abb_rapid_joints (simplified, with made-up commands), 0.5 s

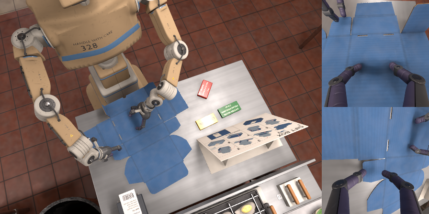R joints 86 13 -112 35 -58 37 32, 526 -189 858, 0 42 -91, 0 91 42, 36, tips 0 -30 147, 0 23 146. L joints 60 7 -65 63 -66 -11 129, 423 -32 838, 0 -58 -81, -100 0 0, 65, tips 0 41 146, 0 -40 146. Torso joints 517. Base. Camera 777 -81 2081, -27 16 -95, 48 88 1
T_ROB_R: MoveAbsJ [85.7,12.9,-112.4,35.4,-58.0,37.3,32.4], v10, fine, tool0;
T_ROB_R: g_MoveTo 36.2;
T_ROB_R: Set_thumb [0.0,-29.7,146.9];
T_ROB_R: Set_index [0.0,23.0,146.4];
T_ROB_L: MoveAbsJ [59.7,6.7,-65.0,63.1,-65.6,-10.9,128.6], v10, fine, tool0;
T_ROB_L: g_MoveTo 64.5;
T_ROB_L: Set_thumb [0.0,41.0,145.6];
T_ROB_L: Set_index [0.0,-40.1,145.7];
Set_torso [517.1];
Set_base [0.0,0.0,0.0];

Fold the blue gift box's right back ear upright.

T_ROB_R: MoveAbsJ [90.2,13.8,-107.6,41.3,-62.8,34.1,34.9], v100, fine, tool0;
T_ROB_R: g_MoveTo 24.0;
T_ROB_R: Set_thumb [0.0,-17.1,144.9];
T_ROB_R: Set_index [0.0,22.6,146.6];
T_ROB_L: MoveAbsJ [59.0,6.2,-65.9,61.8,-64.8,-11.3,127.7], v20, fine, tool0;
T_ROB_L: g_MoveTo 66.5;
T_ROB_L: Set_thumb [0.0,41.9,147.5];
T_ROB_L: Set_index [0.0,-40.8,147.3];
